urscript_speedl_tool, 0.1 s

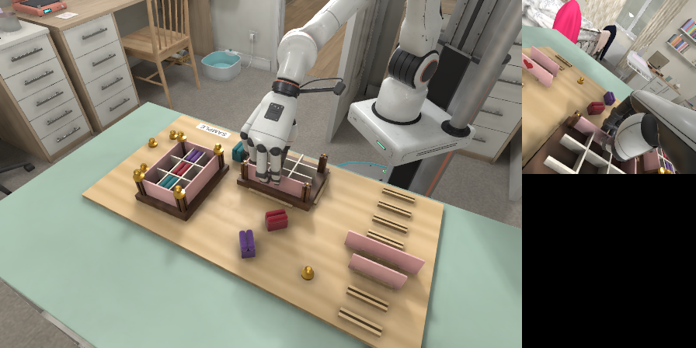R 38 552 561, -2 100 -4, -46 -5 -89, 0, tips 21 56 176, 33 76 178, 9 76 178, -14 62 80, -31 57 75. Camera 632, 1 70 71, 100 -1 0

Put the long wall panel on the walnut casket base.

speedl(in_tool([0.003, 0.002, 0.005, 0.00, 0.00, 0.00]), a=5)
rq_move(255)
set_thumb([0.000, 0.000, 0.000])
set_index([0.000, 0.000, 0.000])
set_middle([0.000, 0.000, 0.000])
set_ring([0.000, 0.000, 0.000])
set_little([0.000, 0.000, 0.000])
